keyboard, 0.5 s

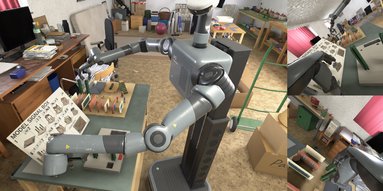R -433 631 1143, 0 100 -1, -99 1 12, 32, tips 17 22 124, 26 71 125, 6 71 125, -13 40 67. L -332 675 492, -10 96 25, 34 27 -90, 96, tips 17 13 122, 29 -106 123, 6 -107 125, -18 -107 121. Base. Camera 829, 1 57 82, 100 -1 0

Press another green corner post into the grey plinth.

R> a10 f8 w21 x1
